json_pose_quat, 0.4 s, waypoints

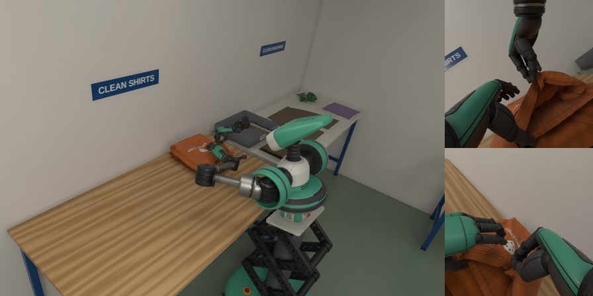R 628 -101 960, 17 21 -96, 86 44 25, 0, tips 16 37 122, 21 44 124, 6 47 125, -13 47 122, -28 49 109. L 598 -38 916, 70 -17 -69, -68 12 -72, 89, tips 15 5 124, 21 -99 126, 4 -98 125, -13 -99 121, -27 -96 106. Base. Camera -441 1274 1964, 51 -69 -51, -75 -65 11
{"right": {"position": [0.628, -0.101, 0.960], "rotation": [0.017, 0.509, 0.850, 0.135], "gripper": 0.000, "thumb": [0.016, 0.037, 0.122], "index": [0.021, 0.044, 0.124], "middle": [0.006, 0.047, 0.125], "ring": [-0.013, 0.047, 0.122], "little": [-0.028, 0.049, 0.109]}, "left": {"position": [0.598, -0.038, 0.916], "rotation": [0.235, -0.585, 0.710, -0.314], "gripper": 0.089, "thumb": [0.015, 0.005, 0.124], "index": [0.021, -0.099, 0.126], "middle": [0.004, -0.098, 0.125], "ring": [-0.013, -0.099, 0.121], "little": [-0.027, -0.096, 0.106]}, "base": [0.000, 0.000, 0.000]}

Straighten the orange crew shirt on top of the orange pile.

{"right": {"thumb": [0.018, 0.059, 0.112], "index": [0.019, 0.032, 0.117], "middle": [0.005, 0.038, 0.120]}, "left": {"position": [0.622, -0.035, 0.916], "middle": [0.004, -0.099, 0.125], "ring": [-0.012, -0.099, 0.121], "little": [-0.028, -0.099, 0.105]}}
